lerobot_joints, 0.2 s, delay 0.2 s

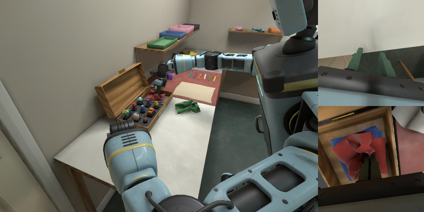R joints 104 34 -93 47 88 -68 15, 676 -368 824, 16 2 -99, -1 -100 -2, 3. L joints 101 51 -89 97 80 -82 -65, 514 296 847, 0 1 -100, -93 36 0, 40. Torso joints 425. Base. Camera 295 573 1374, 31 -78 -55, -92 -38 3
{"right_j1.pos": 103.6, "right_j2.pos": 34.0, "right_j3.pos": -93.2, "right_j4.pos": 47.5, "right_j5.pos": 88.1, "right_j6.pos": -67.6, "right_j7.pos": 14.8, "right_grip.pos": 3, "left_j1.pos": 101.4, "left_j2.pos": 51.3, "left_j3.pos": -89.1, "left_j4.pos": 96.9, "left_j5.pos": 80.4, "left_j6.pos": -81.9, "left_j7.pos": -64.7, "left_grip.pos": 36, "t1.pos": 424.6, "forward.pos": 0.0, "left.pos": 0.0, "turn_left.pos": 0.0}

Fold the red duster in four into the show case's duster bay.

{"right_j1.pos": 104.9, "right_j2.pos": 34.3, "right_j3.pos": -95.5, "right_j4.pos": 48.8, "right_j5.pos": 89.5, "right_j6.pos": -67.2, "right_j7.pos": 15.8, "right_grip.pos": 4, "left_j1.pos": 101.4, "left_j2.pos": 51.3, "left_j3.pos": -89.1, "left_j4.pos": 97.0, "left_j5.pos": 80.4, "left_j6.pos": -82.0, "left_j7.pos": -64.7, "left_grip.pos": 36, "t1.pos": 424.4, "forward.pos": -0.1, "left.pos": -0.1, "turn_left.pos": 0.0}
